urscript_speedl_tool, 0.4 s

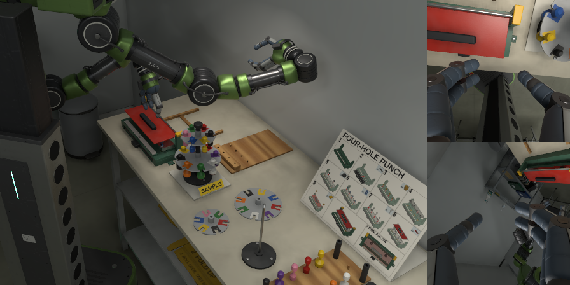R 170 822 1684, -74 39 54, -23 61 -76, 46, tips 0 -32 145, 12 31 147, -12 31 147. L -198 1008 1599, 7 100 2, 55 -2 -84, 54, tips 0 36 145, 12 -35 147, -12 -35 146. Base. Camera 2038, 1 58 81, 100 -2 0

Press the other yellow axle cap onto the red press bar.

speedl(in_tool([0.001, 0.000, 0.000, 0.00, 0.00, 0.00]), a=5) # right
rq_move(162) # right
set_thumb([0.000, 0.000, 0.000]) # right
set_index([0.000, 0.000, 0.000]) # right
set_middle([0.000, 0.000, 0.000]) # right
speedl(in_tool([-0.006, -0.005, -0.001, 0.01, 0.00, 0.00]), a=5) # left
rq_move(145) # left
set_thumb([0.000, 0.000, 0.000]) # left
set_index([0.000, 0.000, 0.000]) # left
set_middle([0.000, 0.000, 0.000]) # left
set_base([0.000, 0.000, 0.000])
